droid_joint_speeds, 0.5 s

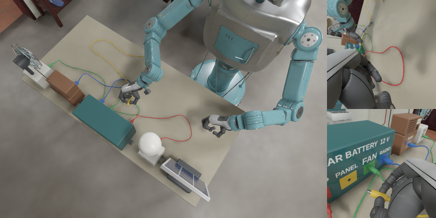R joints 57 31 -44 91 7 -87 115, 675 -279 813, 50 20 -84, 35 -94 -2, 1, tips 17 35 106, 19 56 108, 7 45 63. L joints 56 27 -31 101 63 -80 -58, 586 124 866, 45 0 -89, 0 100 0, 12, tips 17 -28 106, 17 -66 107, 6 -43 74. Torso joints 203. Base. Camera 911 80 1841, -29 -18 -94, -57 82 1

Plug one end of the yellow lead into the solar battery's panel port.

[0.34, -0.57, -0.03, -1.09, -0.32, 0.06, 0.33, 1.00, 0.000, 0.000, 0.000, 0.000, 0.000, 0.000, 0.000, 0.000, 0.000, 0.00, 0.00, 0.00, 0.00, 0.00, 0.00, 0.00, 0.87, 0.000, 0.000, 0.000, 0.000, 0.000, 0.000, 0.000, 0.000, 0.000, 0.000, 0.000, 0.000, 0.000]
